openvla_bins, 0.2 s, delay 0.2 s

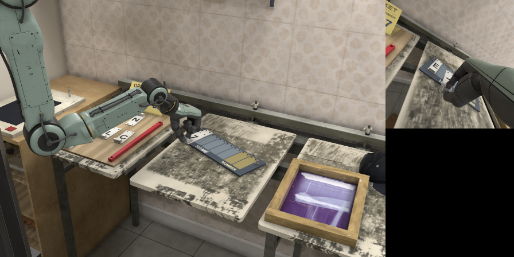R -24 28 1500, 7 85 53, 75 -39 53, 0, tips 20 41 148, 22 68 150, 8 53 77, -13 50 69. Base. Camera 800, 1 -89 -46

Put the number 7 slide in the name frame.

162 140 116 128 133 130 0 128 128 128 128 128 128 128 128 128 128 128 128 128 128 128
